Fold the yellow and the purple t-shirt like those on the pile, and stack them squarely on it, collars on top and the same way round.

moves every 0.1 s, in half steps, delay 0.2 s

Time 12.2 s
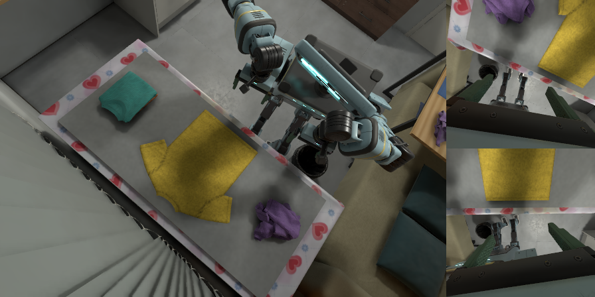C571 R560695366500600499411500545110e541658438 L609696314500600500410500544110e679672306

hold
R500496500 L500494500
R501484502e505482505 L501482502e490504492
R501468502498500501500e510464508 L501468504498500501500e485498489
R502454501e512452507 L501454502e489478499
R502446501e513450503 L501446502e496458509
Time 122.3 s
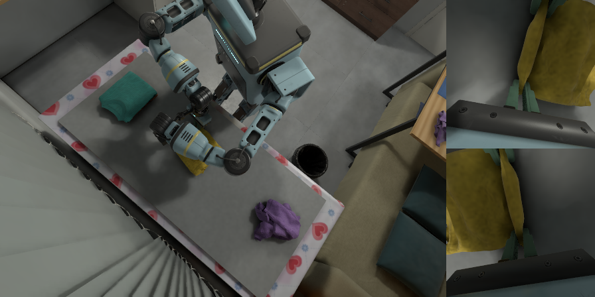C571 R515763356500598482434514574009e466690422 L490764334518598498566486426007e549705301

hold
hold
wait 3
R504494499502500499500 L504492493500500500500
R506478498 L506472492
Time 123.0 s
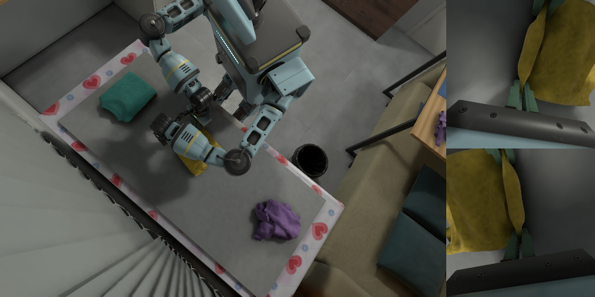C571 R515763355500598481434514574007e466690421 L491764334518598498566486426007e549705301

R509458496504500499500 L506448492502500501500
R507440494504500501500 L506430492
R503430497 L505424495502500501500
R502428499503500503500e506454500 L503424497503500503500e506460492
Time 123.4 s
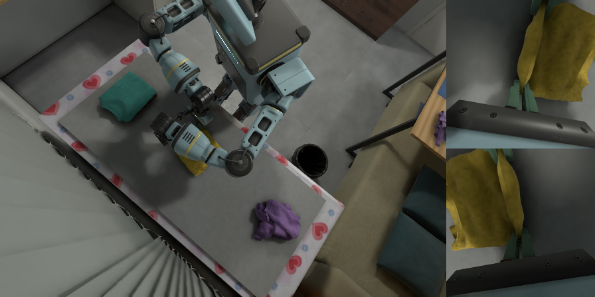C571 R516758355500598482434513574007e467688421 L491758332518598498566487426007e551703299

R500426500505500503500e508452500 L502426499505498503500e506446492
R500424500505498503500e510454499 L502424499505498503500e505442495
R498422501505498503500e509458502 L500424500503498503500e506446498
R498422501505496503500e511458501 L500424500503496503500e506444500
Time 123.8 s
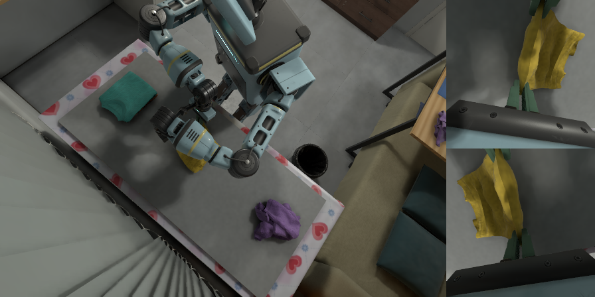C571 R517742354498599485434510574007e468679421 L492742332516599501566490426007e553694297

R495422503505490503500 L498422501505490503500e508448500
R489420505505484505500 L498420499505486503500e507454502
R481418507503482505500 L495418497505482505500e509446504
R476424510503482505500 L495422495505482505500e510446506
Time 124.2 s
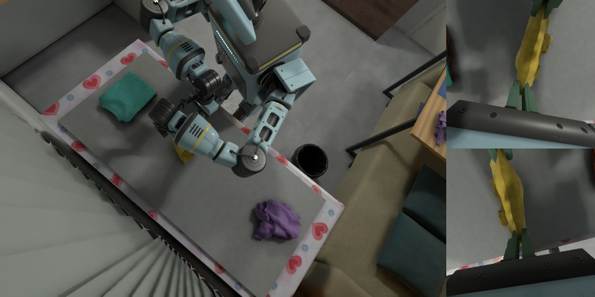C571 R516725355496599488431506572007e470669421 L492725332513599504570494428007e554682297

R471440514505482505500 L494438493503482503500e507464504
R470450512505480505500 L490450494503480505500e503474505
R464466511503478503500 L487468497503476503500
R456472513501474504500 L483470498503472505500
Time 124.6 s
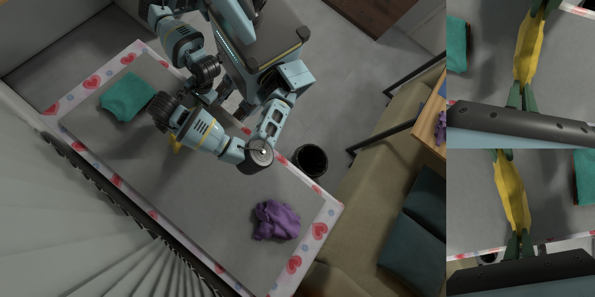C571 R511709357494599490421501562007e471661425 L491709330508599509578499438007e556671298

R449480517501472504500 L476480502501472504500
R442478517502472506500 L470478504501472504500
R437482519503472505500 L467480507502472506500
R432484518503472503500 L465484507502472506500
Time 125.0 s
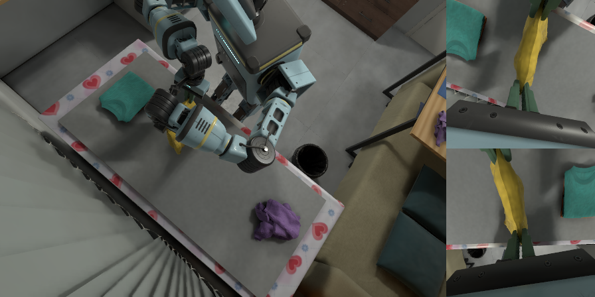C571 R502702360493599490411498546007e467660430 L487702330503599512589503454007e555669299

R428486519501472504500 L459486509501472504500
R426488519501472504500 L457488511501472504500
R426490519502472506500 L458490513502474506500
R426492517502472506500 L458492513502472506500
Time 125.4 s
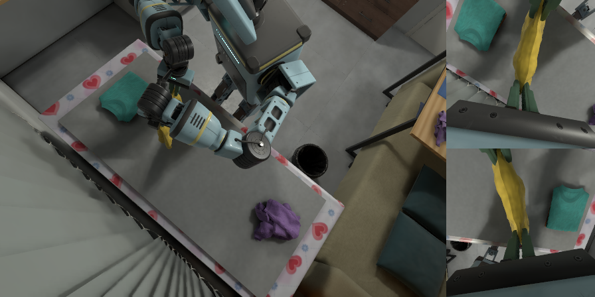C571 R488699364491599490404494527007e461661437 L479698332497599513596506474007e551667303

R427494515501472504500 L459494511502472506500
R429498514501472504500 L460496512502472506500e478490518
R429500512500472506500 L460498512500472506500e482490517
R433502511500474506500e485504529 L462500512500474506500e482490519
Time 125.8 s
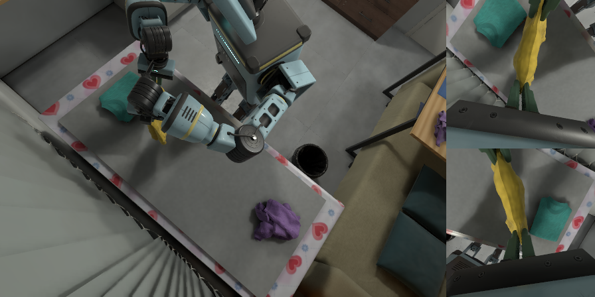C571 R472697368490599489401491507007e456663445 L471697334491599512599510493007e546665306

R431500512498474509500 L460500512498474507500
R428498510498472509500 L458500513498472509500
R428504508498472507500 L458504515498472509500
R427504506498474507500 L458502515498474507500
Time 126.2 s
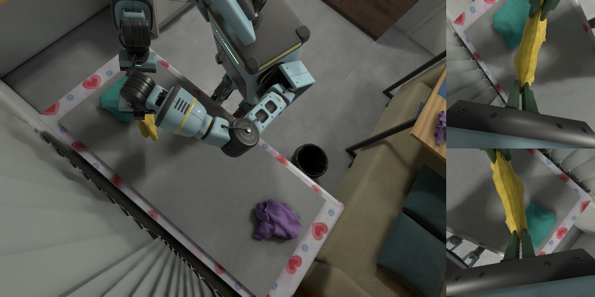C571 R457697370488598486402486487007e452665451 L462696337484598509598514513007e541663311

R427502506498472507500 L455502518498474507500
R429502506498472507500 L456502520498474507500
R427504506498472507500 L457502519498472509500
R427504505498472507500 L457502517498472509500
